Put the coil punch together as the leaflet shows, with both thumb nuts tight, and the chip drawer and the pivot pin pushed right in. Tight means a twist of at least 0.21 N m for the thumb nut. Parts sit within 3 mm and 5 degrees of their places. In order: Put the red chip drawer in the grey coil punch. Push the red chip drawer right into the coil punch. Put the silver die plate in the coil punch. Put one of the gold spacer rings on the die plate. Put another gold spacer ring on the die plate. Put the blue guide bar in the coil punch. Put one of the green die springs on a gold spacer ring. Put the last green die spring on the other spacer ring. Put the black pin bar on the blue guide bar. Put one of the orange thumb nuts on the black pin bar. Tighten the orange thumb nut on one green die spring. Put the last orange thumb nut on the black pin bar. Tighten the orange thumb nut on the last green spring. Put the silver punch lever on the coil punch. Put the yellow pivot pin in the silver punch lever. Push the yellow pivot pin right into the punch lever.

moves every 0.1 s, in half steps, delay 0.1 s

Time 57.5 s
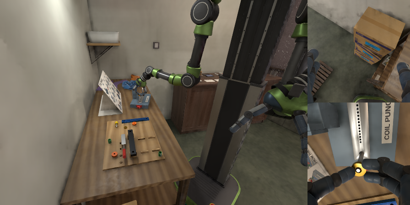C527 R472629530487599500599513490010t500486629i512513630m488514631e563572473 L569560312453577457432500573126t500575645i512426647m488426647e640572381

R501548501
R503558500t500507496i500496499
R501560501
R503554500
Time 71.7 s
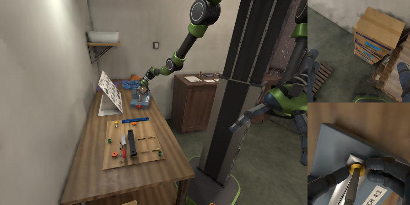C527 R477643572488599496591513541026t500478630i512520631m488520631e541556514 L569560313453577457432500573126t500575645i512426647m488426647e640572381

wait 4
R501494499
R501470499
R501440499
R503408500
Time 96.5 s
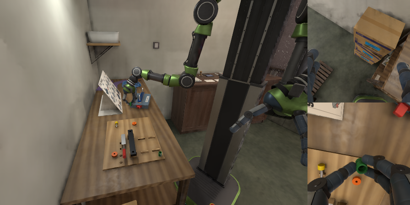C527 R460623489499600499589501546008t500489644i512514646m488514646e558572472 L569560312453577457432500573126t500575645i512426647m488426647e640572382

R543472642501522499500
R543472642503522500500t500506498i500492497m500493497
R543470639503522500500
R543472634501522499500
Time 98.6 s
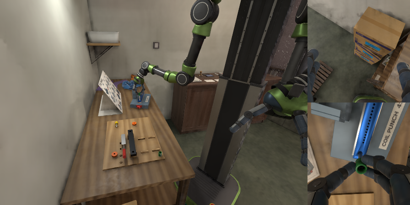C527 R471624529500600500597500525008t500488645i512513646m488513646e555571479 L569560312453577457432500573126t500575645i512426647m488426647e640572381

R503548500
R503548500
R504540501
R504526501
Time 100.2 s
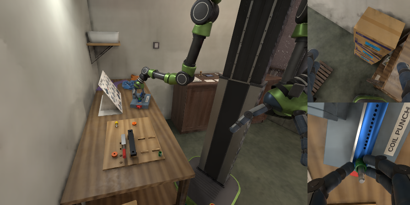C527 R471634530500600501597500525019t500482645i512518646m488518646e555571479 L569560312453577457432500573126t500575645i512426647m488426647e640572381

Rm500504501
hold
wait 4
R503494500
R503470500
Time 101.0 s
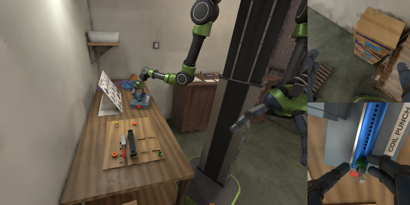C527 R471634530500600501597500525028t500477645i512522646m488523647e555571479 L569560312453577457432500573126t500575645i512426647m488426647e640572381

R504444496500498500500
R508424480500494500500
R515420456500486500500
R524444420500476500500
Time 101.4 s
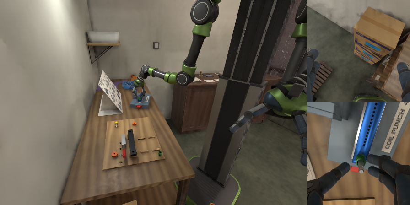C527 R472626528499600501597500526028t500477645i512522646m488522647e557571478 L569560312453577457432500573126t500575645i512426647m488426647e640572381

R534472391499466499500
R539496371499460499500
R542506362499456499500
R542510359499456501500
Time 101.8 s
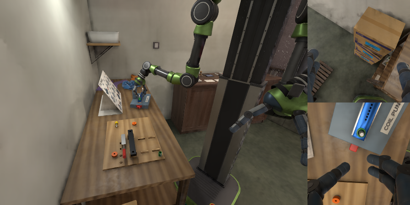C527 R476621512500600501591500542028t500477645i512522646m488522647e565572470 L569560312453577457432500573126t500575645i512426647m488426647e640572381

R542512359499456501500
R542512359497456500500
R543512358499456499500
R543512358499456499500
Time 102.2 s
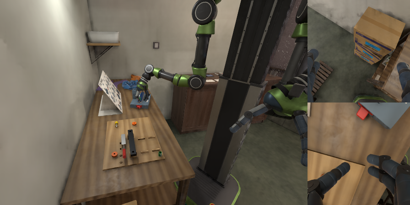C527 R482623490499600501578500563028t500477645i512522646m488522647e576572465 L569560312453577457432500573126t500575645i512426647m488426647e640572381

R543512358500456500500
R542514359497456500500
R542512359497456500500
R542514359497456500500
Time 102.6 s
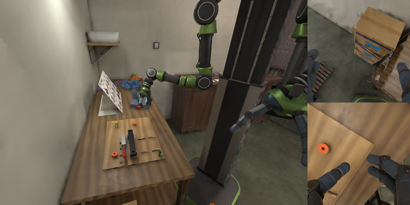C527 R488625467500600501561499579028t500477645i512522646m488522647e585571466 L569560312453577457432500573126t500575645i512426647m488426647e640572381

R542512359497456500500
R542514359497456500500
R542512359497456500500
R540512358497454500500
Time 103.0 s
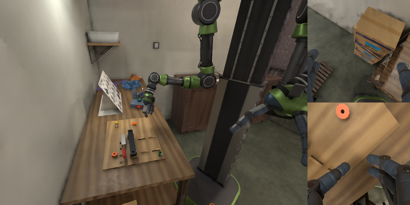C527 R495627445500600501540499591028t500477645i512522646m488522647e587570471 L569560312453577457432500573126t500575645i512426647m488426647e640572381

R540512358499454499500
R540512358499456499500
R540512358497456500500
R541512356497456500500
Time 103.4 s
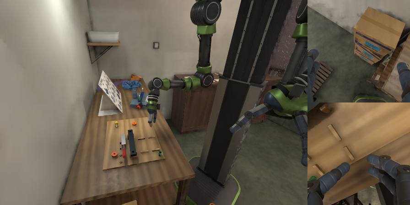C527 R501629423500600501517499599028t500477645i512522646m488522647e582571475 L569560312453577457432500573126t500575645i512426647m488426647e640572381

R541512356497456500500
R540512358499456499500
R537512364499458499500
R533510379499464499500
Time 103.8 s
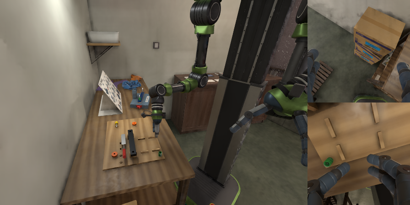C527 R507631401499600501493499600028t500477645i512522646m488522647e572572471 L569560312453577457432500573126t500575645i512426647m488426647e640572382

R528508402497470500500
R519504435497480500500
hold
hold
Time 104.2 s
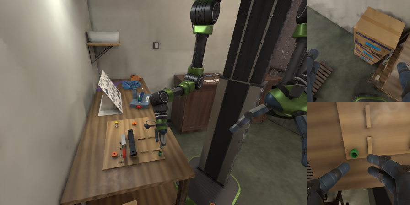C527 R511633386499600501478499598028t500477645i512522646m488522647e566572466 L569560312453577457432500573126t500575645i512426647m488426647e640572382

hold
hold
hold
R500520500
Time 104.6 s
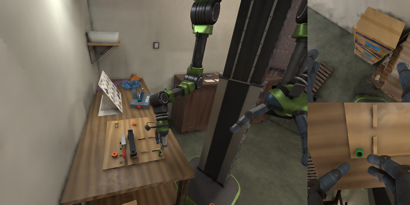C527 R511633385499600500477500597028t500477645i512522646m488522647e566572466 L569560312453577457432500573126t500575645i512426647m488426647e640572382

R499540499499500499500
R500552500
R499554501
R499548501
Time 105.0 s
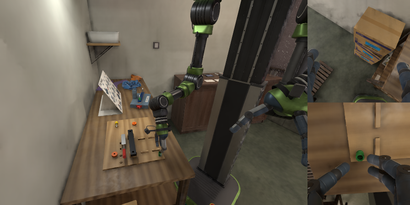C527 R511639385500600500477500597028t500477645i512522646m488522647e565572465 L569560312453577457432500573126t500575645i512426647m488426647e640572382

R499542501500502500500
R500538500
R501536501
R501526501
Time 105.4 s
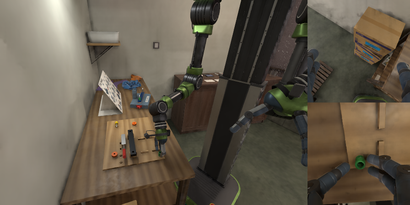C527 R511646385500600500478500597028t500477645i512522646m488522647e564572464 L569560312453577457432500573126t500575645i512426647m488426647e640572382

hold
hold
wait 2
Rt500504501i500496501m500495500
hold
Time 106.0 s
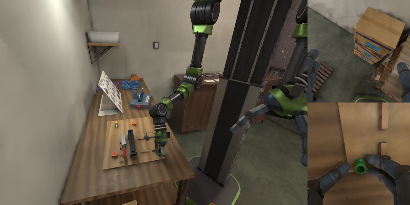C527 R511648385500600500478500597028t500477645i512522646m488522647e564572464 L569560312453577457432500573126t500575645i512426647m488426647e640572382

Rt500504500i500496500m500495500
Rt500506500i500494500m500495500
Rt500506500i500494500m500495500
Rt500505500m500495500
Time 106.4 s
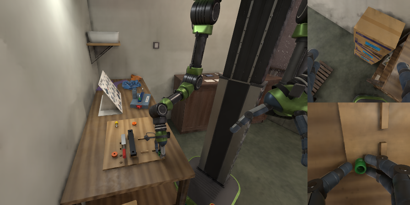C527 R511648385500600500478500597017t500482646i512517647m488516647e564572464 L569560312453577457432500573126t500575645i512426647m488426647e640572382

Rt500506500i500494500m500495500
Rt500503500i500494500m500497500
Rt500501499i500499499m500499499
Rt500505498i500497498m500496498
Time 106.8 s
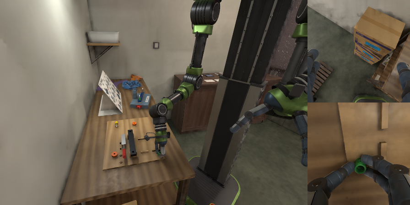C527 R511648385500600500478500597010t500486646i512512648m488514647e564572464 L569560312453577457432500573126t500575645i512426647m488426647e640572382

Rt500509496i500495497m500493497
Rt500508497m500494498
R501488501m500494498
R501472501
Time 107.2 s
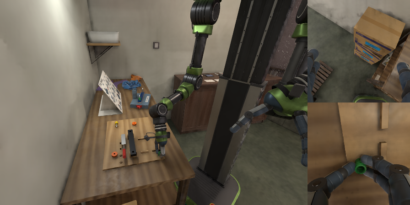C527 R511648385500600500478500597008t500487645i512512647m488513647e564572464 L569560312453577457432500573126t500575645i512426647m488426647e640572382

R499452513500502500500i500494498m500493498
R496440533500506500500
R490442565500514500500t500507497
R483454601500524500500
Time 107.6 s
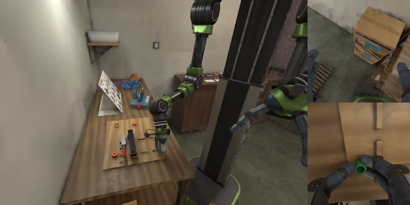C527 R510641387500600500479500598008t500487645i512512646m488513647e567572467 L569560312453577457432500573126t500575645i512426647m488426647e640572382

R478468629500530500500t500508497i500493498m500492497
R475476643500534500500t500509496i500493497
R476478649500536500500
R474480650503536500500
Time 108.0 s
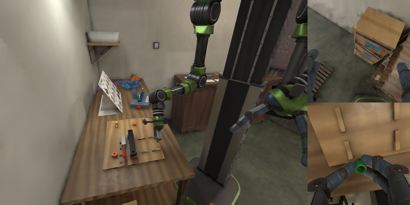C527 R507636406500600499495501600008t500488645i512512647m488513647e577572474 L569560312453577457432500573126t500575645i512426647m488426647e640572382

R476480652503536500500m500491497
R474480653503536500500
R474480653501536501500
R474482653501536501500
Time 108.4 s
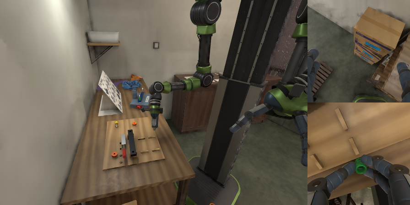C527 R502633430501600499514501599007t500488645i512512646m488513647e587570474 L569560312453577457432500573126t500575645i512426647m488426647e640572381

R474482653501536501500
R474482653503536500500
R473480652503536500500
R473480652503536500500
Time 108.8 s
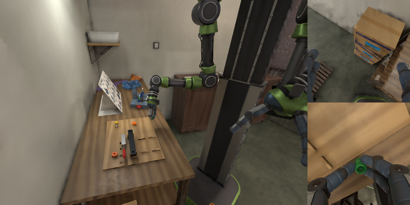C527 R498630453500600499533501594007t500488645i512512646m488513647e590570467 L569560312453577457432500573126t500575645i512426647m488426647e640572381

R474482653503536500500
R474482653503536500500
R474482656503536500500
R473480655501536499500
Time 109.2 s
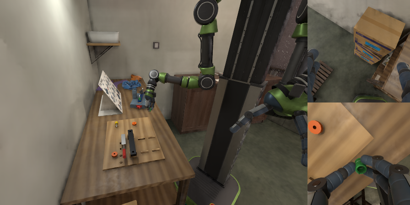C527 R494627476500600499551501586007t500488645i512512646m488513647e583571463 L569560312453577457432500573126t500575645i512426647m488426647e640572381

R473480655501536499500
R473480655501536499500
R474480656503536500500
R474480656503536500500
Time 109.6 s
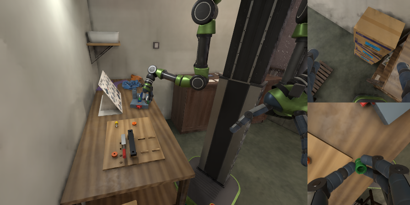C527 R490624500500600499566501575007t500488645i512512646m488513647e571572467 L569560312453577457432500573126t500575645i512426647m488426647e640572381

R476480655503536500500
R474478653501536499500
R474478653501536499500
R474478653501536499500
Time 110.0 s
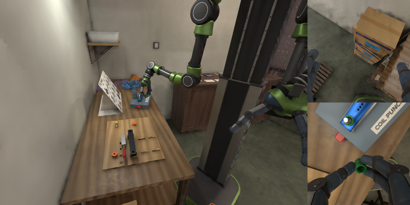C527 R485621523501600499579500561007t500488645i512512646m488513647e560571477 L569560312453577457432500573126t500575645i512426647m488426647e640572381

R476480652501536501500
R476478652501536501500
R476478649501536501500t500508498m500490496
R476478649503536500500
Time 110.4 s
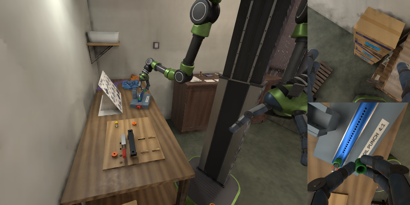C527 R481619547500600499590500544007t500488645i512512646m488513647e550568491 L569560313453577457432500573126t500575645i512426647m488426647e640572381

R478480635503534500500
R481482618503528500500
R487486585501520501500
R495490551501512501500
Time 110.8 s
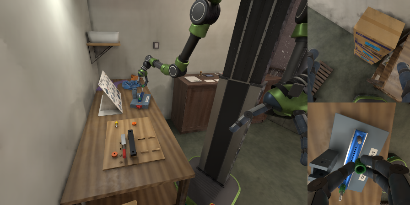C527 R477616568501600499596500528008t500487646i512511646m488512647e543562504 L569560313453577457432500573126t500575645i512426647m488426647e640572381

hold
R502496507
hold
hold
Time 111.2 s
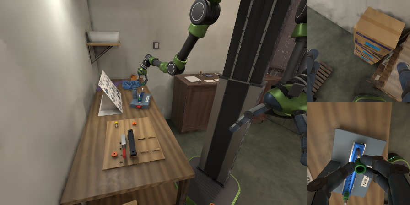C527 R476615572500600499597500524008t500487646i512511646m488512647e543561506 L569560313453577457432500573126t500575645i512426647m488426647e640572381

hold
R500514500501500499500
R499528499
R500536497
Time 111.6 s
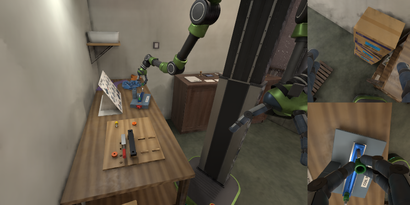C527 R476617572501600500597499524008t500487646i512511646m488512647e542560506 L569560313453577457432500573126t500575645i512426647m488426647e640572381

R500534497
R501528499
R501526499
R503526500
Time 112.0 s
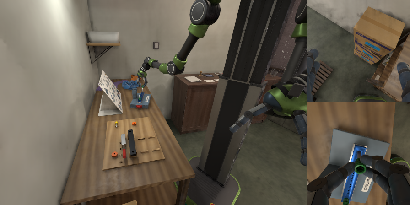C527 R476622572501600500597499524008t500487646i512511646m488512647e542560506 L569560313453577457432500573126t500575645i512426647m488426647e640572381

R503530500
R503540500
R503548500
R503548500
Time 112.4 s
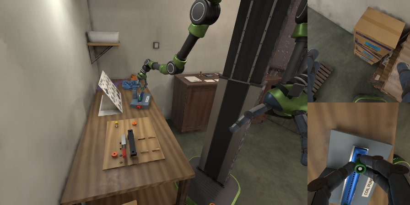C527 R476628572501600500597499524008t500487646i512511646m488512647e542560507 L569560313453577457432500573126t500575645i512426647m488426647e640572381

R503540500t500509496i500494498m500491496
R503526500
hold
hold
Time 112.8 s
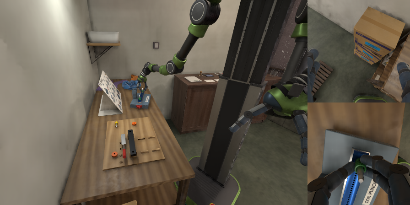C527 R476634572501600500597499524007t500487645i512511646m488512646e541559507 L569560313453577457432500573126t500575645i512426647m488426647e640572381

hold
hold
Rt500505498i500497499m500496498
Rt500501500i500499500m500499500
Rt500498500i500502500m500501500
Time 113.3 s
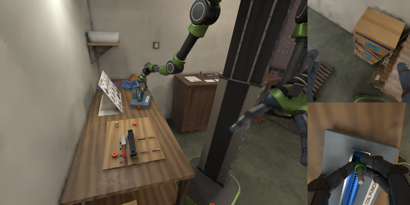C527 R476634572501600500597499524008t500487646i512512646m488513646e541559507 L569560313453577457432500573126t500575645i512426647m488426647e640572381

Rt500497500i500503500m500503500
Rt500496500i500504500m500504500
Rt500492500i500509500m500508500
Rt500485500i500516500m500515500
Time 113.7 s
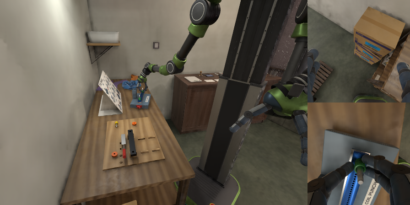C527 R476634572501600500597499524017t500482646i512516646m488517647e541559507 L569560313453577457432500573126t500575645i512426647m488426647e640572381

hold
hold
hold
hold
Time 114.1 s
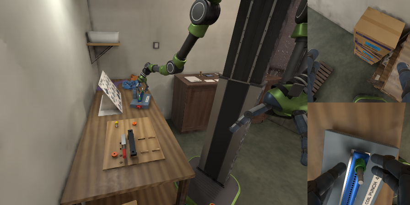C527 R476634572501600500597499524044t500469646i512530646m488530647e541560507 L569560313453577457432500573126t500575645i512426647m488426647e640572381

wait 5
R500482500
R500456500
R501428490501496501500
R502410469501490504500
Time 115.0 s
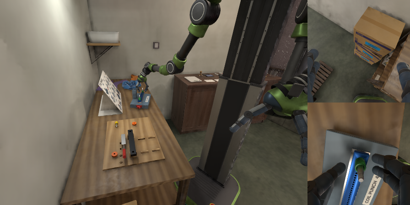C527 R476630572501600500597499524044t500469646i512530646m488530647e542560506 L569560313453577457432500573126t500575645i512426647m488426647e640572381

R502416435502482507500
R501438398503470511500
R501462373504462515500
R502478357506456517500
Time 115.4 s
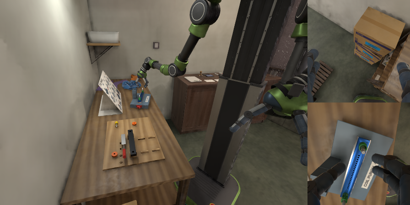C527 R475619562497600502594503534044t500469646i512530646m488530647e547565496 L569560313453577456432500573126t500575645i512426647m488426647e640572381

R500486350506454517500
R499490349506454517500
R499492349505454518500
R500494350506452520500
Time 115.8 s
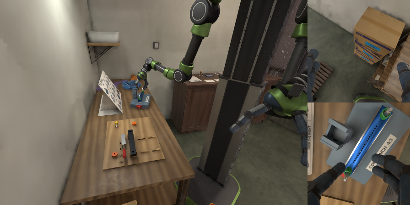C527 R475616539487599504582509556044t500469646i512530646m488530647e556570482 L569560312453577457432500573126t500575645i512426647m488426647e640572381

R500498350506452520500
R500498350506452520500
R500500350505454518500
R499502352505454518500
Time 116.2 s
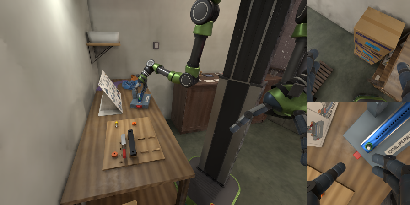C527 R474616516476597503564513575044t500469646i512530646m488530647e565572471 L569560312453577457432500573126t500575645i512426647m488426647e640572381

R499504352505454518500
R499506352506454520500
R499508352506452520500
R499510352506452520500
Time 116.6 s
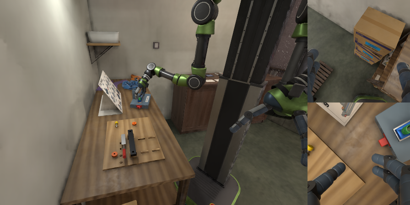C527 R473617492466594500542515589044t500469646i512530646m488530647e575572465 L569560312453577457432500573126t500575645i512426647m488426647e640572381

R499512352505452518500
R499512354505454518500
R499514354505454518500
R499516354506454520500
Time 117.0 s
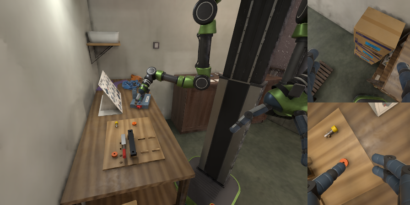C527 R472619469458591494517515597044t500469646i512530646m488530647e581571465 L569560312453577457432500573126t500575645i512426647m488426647e640572381

R499520354506454520500
R499522354505452518500
R498522356505454518500
R496524357505454518500
